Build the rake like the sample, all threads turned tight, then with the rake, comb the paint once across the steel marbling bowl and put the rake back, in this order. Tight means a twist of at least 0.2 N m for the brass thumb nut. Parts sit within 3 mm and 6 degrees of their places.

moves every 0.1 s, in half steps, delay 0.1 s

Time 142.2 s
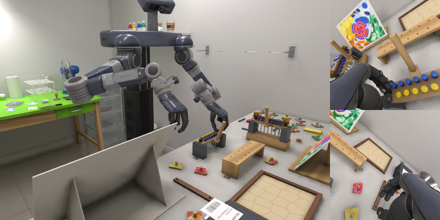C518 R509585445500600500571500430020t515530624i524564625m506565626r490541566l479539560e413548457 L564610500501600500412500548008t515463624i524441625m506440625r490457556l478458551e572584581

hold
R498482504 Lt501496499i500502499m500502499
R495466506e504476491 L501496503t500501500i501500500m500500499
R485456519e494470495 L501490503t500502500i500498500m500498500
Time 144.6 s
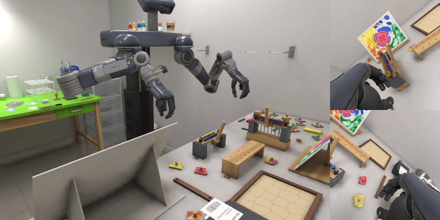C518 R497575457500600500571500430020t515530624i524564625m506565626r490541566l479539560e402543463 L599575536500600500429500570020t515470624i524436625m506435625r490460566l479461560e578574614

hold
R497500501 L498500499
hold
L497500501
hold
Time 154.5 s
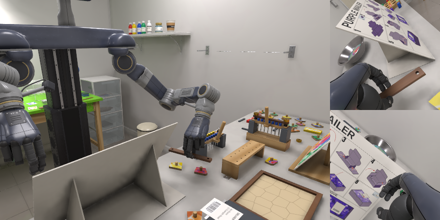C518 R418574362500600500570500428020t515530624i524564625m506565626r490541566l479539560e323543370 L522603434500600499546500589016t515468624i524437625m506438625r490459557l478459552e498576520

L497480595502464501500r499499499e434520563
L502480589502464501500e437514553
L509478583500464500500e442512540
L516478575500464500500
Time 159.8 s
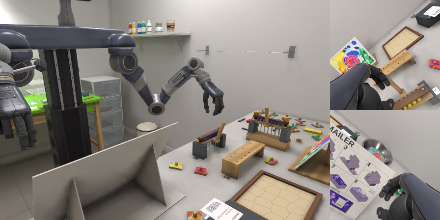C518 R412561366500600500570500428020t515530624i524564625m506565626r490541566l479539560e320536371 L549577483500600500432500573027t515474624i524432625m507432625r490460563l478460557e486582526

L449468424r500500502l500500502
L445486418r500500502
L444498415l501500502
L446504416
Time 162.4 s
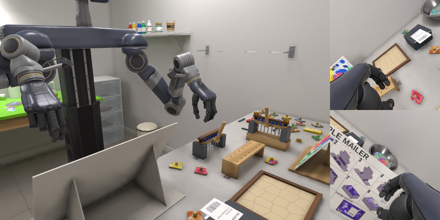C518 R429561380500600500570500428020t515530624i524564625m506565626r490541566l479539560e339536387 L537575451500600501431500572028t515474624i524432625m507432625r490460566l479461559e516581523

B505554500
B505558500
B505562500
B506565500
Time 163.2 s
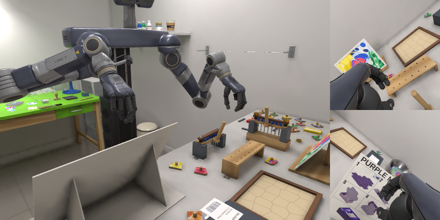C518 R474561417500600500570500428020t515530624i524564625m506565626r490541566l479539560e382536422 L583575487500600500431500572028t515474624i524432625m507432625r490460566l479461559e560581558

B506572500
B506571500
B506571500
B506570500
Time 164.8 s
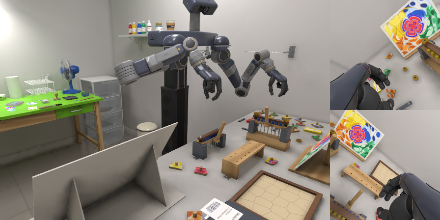C518 R551561479500600500570500428020t515530624i524564625m506565626r490541566l479539560e459536484 L660575550500600500431500572028t515474624i524432625m507432625r490460566l479461559e636581619

B501514500
B501508500
hold
hold
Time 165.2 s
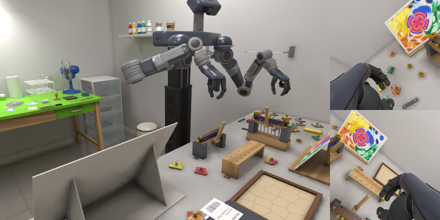C518 R554561482500600500570500428020t515530624i524564625m506565626r490541566l479539560e462536487 L663575552500600500431500572028t515474624i524432625m507432625r490460566l479461559e639581622

hold
hold
hold
hold
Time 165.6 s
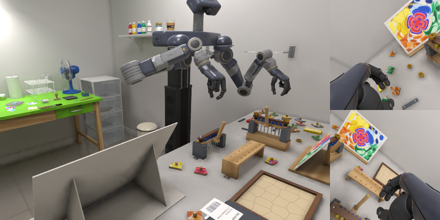C518 R553561481500600500570500428020t515530624i524564625m506565626r490541566l479539560e462536486 L662575552500600500431500572028t515474624i524432625m507432625r490460566l479461559e639581622

hold
hold
L502510486500504500500t500503500i500497500m500497500
L510524469500508500500t500508500i500492500m500492500
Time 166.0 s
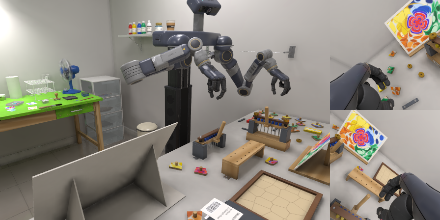C518 R554561481500600500570500428020t515530624i524564625m506565626r490541566l479539560e462536486 L663575552500600500431500572028t515474624i524432625m507431625r490460566l479461559e639582622

L515538452500514500500t500508500
L519550438498518499500
L521558428498520499500
L521560424498522499500
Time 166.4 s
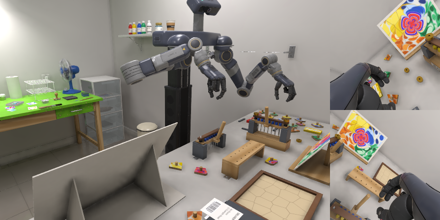C518 R554561481500600500570500428020t515530624i524564625m506565626r490541566l479539560e462536486 L666584540500600500439500580043t515482624i524424625m507424625r490460566l479461559e638583618

L522560422498522499500
L524560423498522499500e517488472
L524562423498522499500e520484470
L523564425498520499500
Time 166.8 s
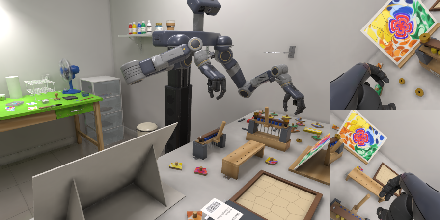C518 R554561481500600500570500428020t515530624i524564625m506565626r490541566l479539560e462536487 L672598523500600501453499588044t515483624i524424625m507424625r490460566l479461559e642581612

L518568440498516499500
L513568457498512499500
L506562476
L501548492498502499500
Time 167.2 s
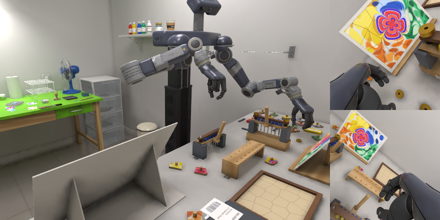C518 R554561481500600500570500428020t515530624i524564625m506565626r490541566l479539560e462536487 L676614510500600501463499593044t515483624i524424625m507424625r490460566l479461559e642581606

L500526500
hold
L499498502498500499500
L499498502
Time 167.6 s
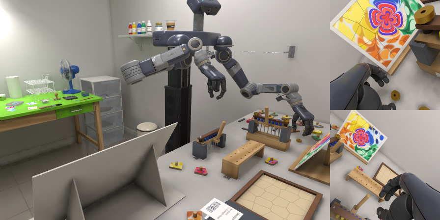C518 R554561481500600500570500428020t515530624i524564625m506565626r490541566l479539560e462536487 L676618510500600500464500593044t515483624i524424625m507424625r490460566l479461559e641582606

L499502502t500496500i500504500m500504500
L501518498t500495500i500505500m500505500
L502536496t500495500
L502544496t500496500i500501500m500501500
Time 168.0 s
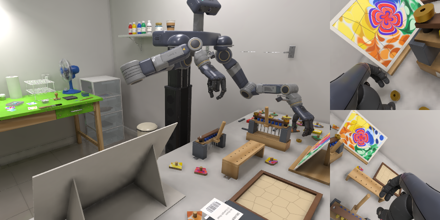C518 R554561481500600500570500428020t515530624i524564625m506565626r490541566l479539560e462536487 L676621509500600500464500593036t515479624i524428625m507427625r490460566l479461559e639583606

L501542498t500499500i500501500m500501500
L500530500t500498500i500502500m500502500
L499518502t500501500i500499500m499500500
L499508502i499500500m500501500
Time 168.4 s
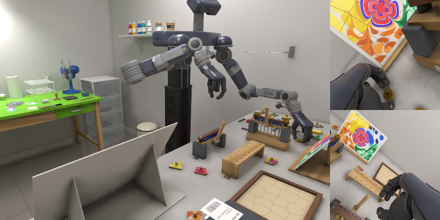C518 R554561481500600500570500428020t515530624i524564625m506565626r490541566l479539560e462536487 L676629509500600500464500593032t515477624i524430625m506429625r490460566l479461559e638584605

Lt500501500i500499500m500499500
Li500501500m501500500
hold
Rt500496500i500504500m500504500 Lt500497500i500503500m500504500
Rt500488500i500512500m500512500 Lt500496500i500504500m499505500
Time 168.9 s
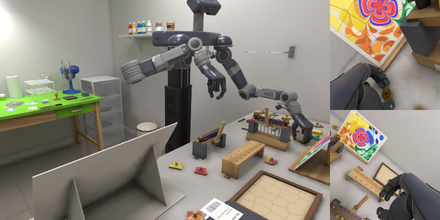C518 R554561481500600500570500428021t515529624i524565625m506565626r490541566l479539560e462536487 L676629509500600500464500593032t515477624i524430625m507430625r490460566l479461559e638584605

Li500504500
Ri500508500 Lt500496500i500504500m500505500
Lt500496500i500504500m500505500
Lt500495500i500505500m500505500
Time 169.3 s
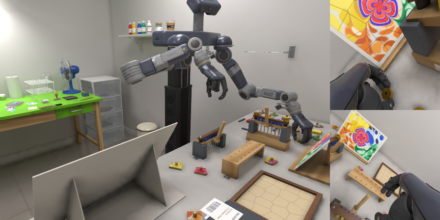C518 R554561481500600500570500428043t515518624i524576625m506576626r490541566l479539560e462536487 L676629509500600500464500593023t515474624i524435625m506436625r490460566l479461559e638584605

Lt500495500i500505500m500505500
Lt500499500i500505500m501500500
Li500505500m500499499
Lt500496499i500501500m500502499
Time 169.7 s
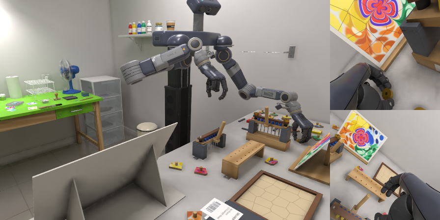C518 R554561481500600500570500428044t515518624i524576625m506576626r490541566l479539560e462536487 L676629509500600500464500593020t515474625i524440626m507437625r490460566l479461559e638584605

Lt501488497i499503498m499506498r500499499l500500499
Lt502480494i498506497m499509497r500500497l500500497
R502500505 L501498503t502477493i498509497m499510496
R513502519 L499486502r500500497l501500497e510494502
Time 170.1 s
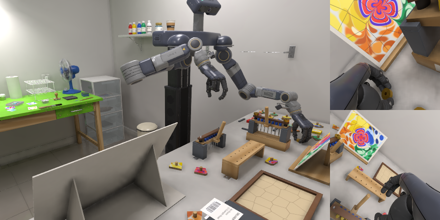C518 R554561482500600500569500428044t515518624i524576625m506576626r490541566l479539560e462536486 L676629509500600500464500593016t516471624i523440625m505438625r490460563l479461557e638584605

R528506535 L499468502i499509497m500511496r500500497l501499498
R544510553 L501444503t501480494r500500497l501499498
R555512567 L501428507r500500497l500500498
R545510556 L504420530
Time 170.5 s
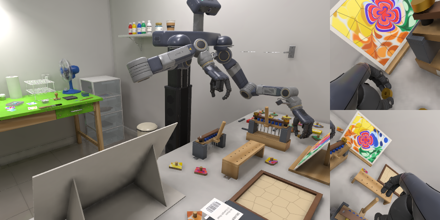C518 R563563492500600500570500428044t515518624i524576625m506576626r490541566l479539560e477529472 L676619509500600500464500593016t515471624i524441625m506438626r490460560l479460554e641582606

R523504528e552478468 L504424550500498500500m500511495r500499497l500500498
Re510490493 L501450538
L497480516
Lr500499499l500499499
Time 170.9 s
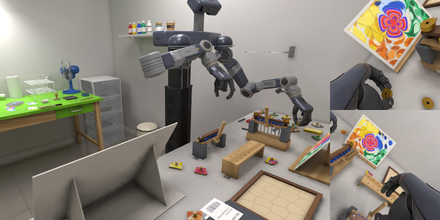C518 R566564495500600500569500428044t515518624i524576625m506576626r490541566l479539560e484526469 L677608516500600499463501593016t515471624i524441625m507438626r490459558l479460552e641581610

hold
hold
Lr499499499l500499499
L499498502
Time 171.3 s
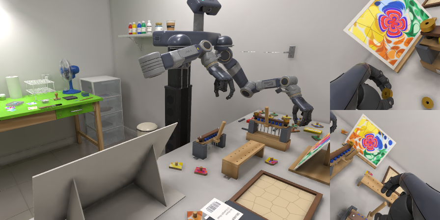C518 R566564495500600500570500428044t515518624i524576625m506576626r490541566l479539560e484526469 L677608516500600500463500593016t515471624i524441625m507438626r490458557l478458551e642581610

L499498502
hold
hold
R517500497 L502498521500498500500
R538502489 L504494544
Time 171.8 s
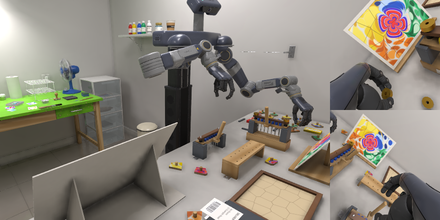C518 R567564494500600500570500428044t515518624i524576625m506576626r490541566l479539560e485526468 L677608517500600500463500593016t515471624i524441625m507438626r490458556l478458551e641581611

R559506481 L507494567500498500500e481514542
R575508475 L506492584500496500500e472516551
R589508479 L509490596
R596508486 L509490601501496503500
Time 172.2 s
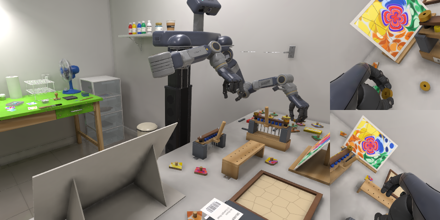C518 R580566490500600501570501428044t515518624i524576625m506576626r490541566l479539560e501525463 L679607532501600500460501592016t515471624i524441625m507438625r490458556l478458551e634585621

R599508503e610492484 L508492603501496503500
R597506518e614490495 L508490603502496501500
R594506534e618490505 L508490598500496500500
R590506543e616494515 L507492591500496500500i498508497m499512494r500499499
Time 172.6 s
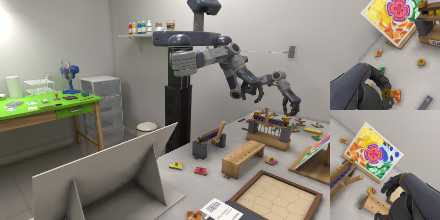C518 R604568492500600501570501428044t515518624i524576625m506576626r490541566l479539560e525523461 L681604556500600499457501590016t515471624i524441625m507438625r490458556l478458551e624589630

R589504547e612496524 L505494572502496501500
R588504549e603500529 L504494550
R588504549e601500539 L501494527
R588506549e594498545
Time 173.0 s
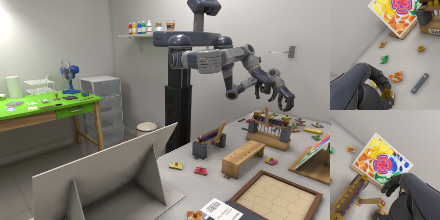C518 R625569503500600500569500428044t515518624i524576625m506576626r490541566l479539560e549522468 L682604568500600500456500590016t515471624i523441625m506439625r490457556l478458551e620590633

R588504549
R587504546
R585510545
R580520543e568506559
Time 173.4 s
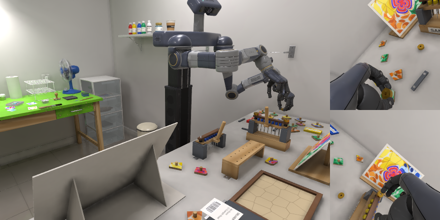C518 R642570512499600500569501428044t515518624i524576625m506576626r490541566l479539560e567523480 L682603568500600500456500590016t515471624i523441625m506439625r490457556l478458551e620590633

R567538537
R551554528
R530568516
R515574507
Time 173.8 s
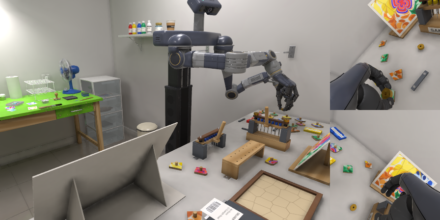C518 R656580519499600500570501428044t515518624i524576625m506576626r490541566l479539560e576528489 L682604568500600500456500590016t515471624i523441625m506439625r490457556l478458551e620590633

R507576503e509534515
R504576502
R501574503 Lt500480494i499507498
R501576503
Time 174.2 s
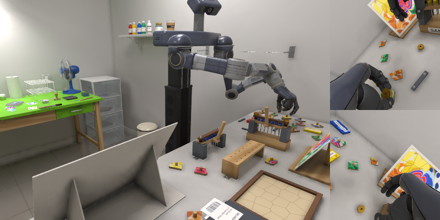C518 R658599520500600500570500428044t515518624i524576625m506576626r490541566l479539560e577537492 L682603568500600500456500590016t515471624i523441625m506439625r490457556l478458551e620590633

R504574502e505534518
R502570501e508532521
R501560503e506530520
R499546502e504520515
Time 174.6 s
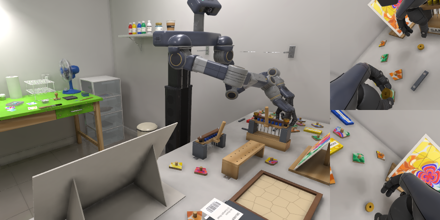C518 R659613520500600500569500428044t515518624i524576625m506576626r490541566l479539560e577544496 L682603568500600500456500590016t515471624i524441625m506439625r490457556l478458551e620590633

R497524501e501512507
hold
R498498499
hold
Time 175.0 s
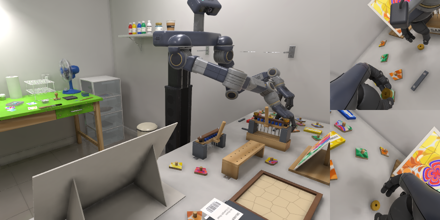C518 R660618521500600500570500428044t515518624i524576625m506576626r490541566l479539560e577545497 L682604568500600500456500590016t515471624i524441625m506439625r490457556l478458551e620590633

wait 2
R496498498
L496498498
hold
L496498500
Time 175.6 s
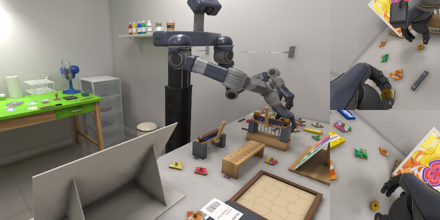C518 R660618520500600500570500428044t515518624i524576625m506576626r490541566l479539560e577545496 L682603568500600500456500590016t515471624i524441625m506439625r490457556l478458551e620590633

hold
hold
R499518497t500505500i500495500m500494500
R500538496
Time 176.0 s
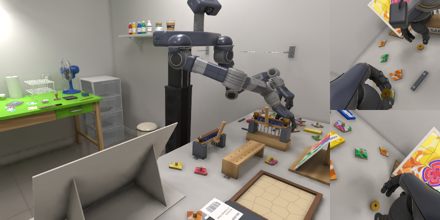C518 R660619520500600500569500428042t515518624i524575625m506575626r490541566l479539560e577546497 L682603568500600500456500590016t515471624i524441625m506439625r490457556l478458551e620590633

R499544497t500501500i500499500m500499499
R498540499t501506499i500497500m500497499r500500499l500500499
R496530500t500501500i500499500m500499500r500499500l500500499
R496518498t501505499i500497499m500496499r500500499
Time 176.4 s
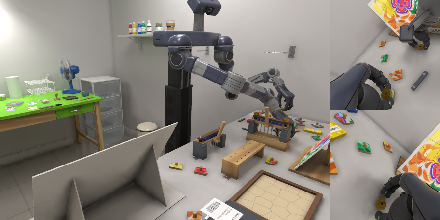C518 R660628520500600500570500428032t515524624i524571625m506570625r490540566l479539559e577551499 L682604568500600500456500590016t515471624i524441625m506439625r490457556l478458551e620590633

R498508499t501510498i499494499m500494499r500500497l500500498
Rt500499500i500500501m500501500r500500501l500500501
R497498501i500502501
Rr500500502
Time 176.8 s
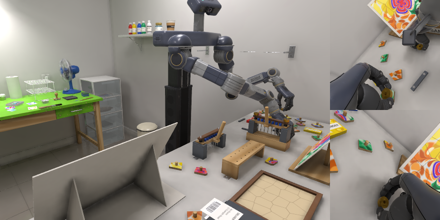C518 R660629520500600500570500428028t515526624i523568625m506570625r490540566l478539559e577551500 L682603568500600500456500590016t515471624i524441625m506439625r490457556l478458551e620590633

Rt500502501i500496500m500496501
hold
Rt500504500i500494500m500495500
Rt500505500i500494500m500494500
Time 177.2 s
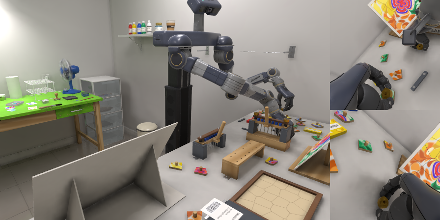C518 R660629520500600500570500428024t515527624i523565626m506566626r490540566l478539560e577551500 L682604568500600500456500590016t515471624i524441625m506439625r490457556l478458551e620590633

Ri500494500m500494500
Rt500504500i500494500m500494500
Rt500503499i500498499m500498499
Rt501512497i499495498m499495498r500500498l501500498
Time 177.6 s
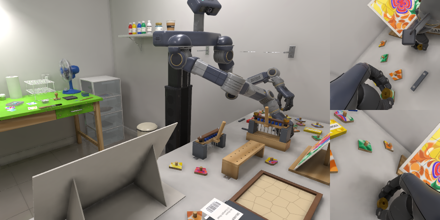C518 R660629520500600500570500428019t515527625i524560626m507562626r490540566l478539560e577551500 L682603568500600500456500590016t515471624i524441625m506439625r490457556l478458551e620590633

Rt502520494i499493497m499492496r500500497l501500497
Rt502521493i498491497m499491496r500500497
R496498500t501521493i498490496m500489495r500500497l501500497
R496486500r500500497
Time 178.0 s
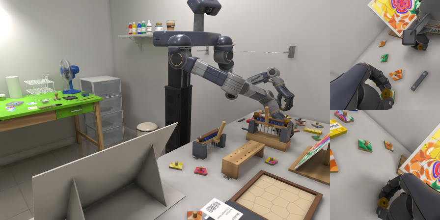C518 R660629520500600500570500428016t516530624i524560625m506563625r490540563l479539557e577551500 L682604568500600500456500590016t515471624i524441625m506439625r490457556l478458551e620590633

R498472499r500500497l501500498e505480494
R498452499i499490497r500500497l500500498
R498436499
R497420501r500501497l500500498
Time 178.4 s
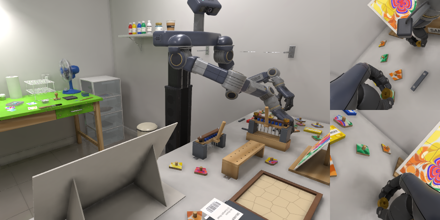C518 R660620520500600500569500428016t515530624i524560625m507563625r490540559l479539554e577546497 L682604568500600500456500590016t515471624i524441625m506439625r490457556l478458551e620590633

R498408499
R498402499e505450485
R497400501r500501499l500501499e506444487
R497400501
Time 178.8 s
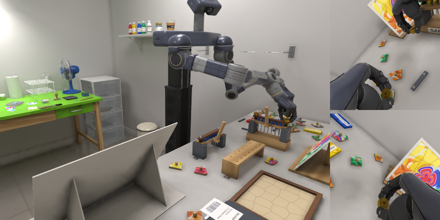C518 R660599520500600500569500428016t515530624i524560625m507563625r490541557l479539552e577536493 L682604568500600500456500590016t515471624i524441625m506439625r490457556l478458551e620590633

R497400501
R497400501r499501499l500501499
R496402498e506446501
R496406498
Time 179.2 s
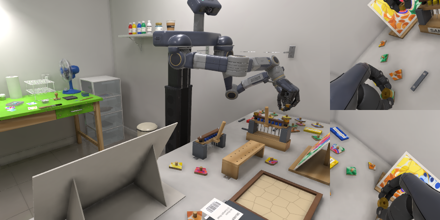C518 R660575520500600500570500428016t515530624i524560625m507562625r490542556l478541551e578526491 L682603568500600500456500590016t515471624i524441625m506439625r490457556l478458551e620590633

R497414501
R497432501
R497452501
R498474499
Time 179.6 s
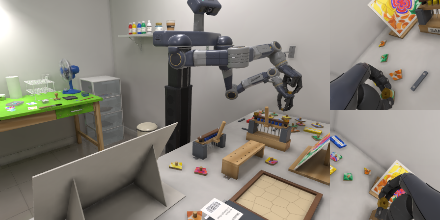C518 R660562520500600500570500428016t515530624i524560625m507562625r490542556l478541551e578519492 L682604568500600500456500590016t515471624i524441625m506439625r490457556l478458551e620590633

hold
R496498500
hold
Rt503520494r500501499l500501500
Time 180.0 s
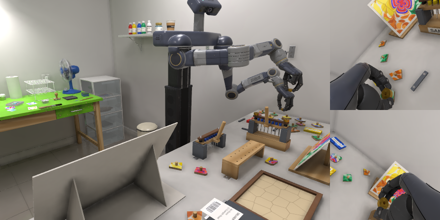C518 R660562520500600500570500428016t515530624i524560625m507562625r490542556l478541551e578519492 L682604568500600500456500590016t515471624i524441625m506439625r490457556l478458551e620590633

Lt500480494m499513494 B497495500
B491485500
B484475500
B478466500
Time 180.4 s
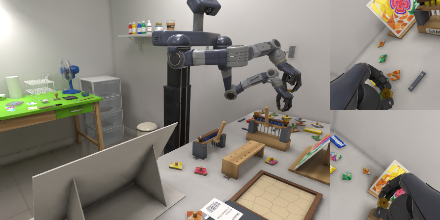C518 R655563519500600500570500428016t516530624i525560625m507562625r490543556l478542551e571519490 L677604567499600500456500590016t515471624i524441625m506439625r490457556l478458551e613590631

Rt501518494i498492497m499491496 B473458500
Rt501515496i498493498m499492497 B469451500
B467448500
B466446500
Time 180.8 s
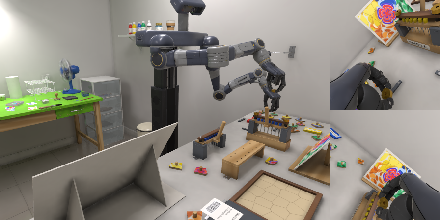C518 R626562513500600500570500428017t516530625i524560626m506562625r490543556l478542551e547519485 L648603561500600500456500590016t515471624i524441625m506439625r490457556l478458551e589590626

B466446500
B467448500
B469453500
B473459500
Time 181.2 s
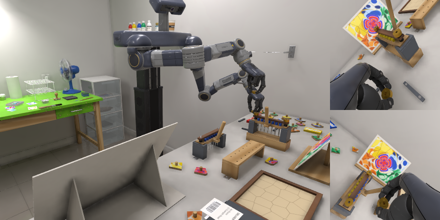C518 R600562507500600500570500428017t516530625i524560626m506562625r490543556l478542551e521519480 L622603556500600500456500590016t515471624i524441625m506439625r490457556l478458551e563590621

B478466500
B484474500
Rt500515495m500493497 B490484500
R504500502
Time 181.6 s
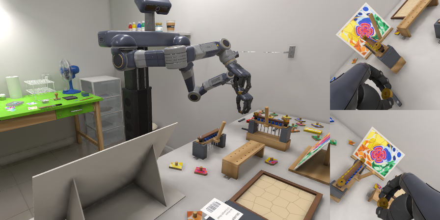C518 R588562505501600500570500428017t516530624i524560626m506562625r490543556l478542551e507519478 L611603553500600500456500590016t515471624i524441625m506439625r490457556l478458551e550590618

hold
R504500506499500502500
hold
hold
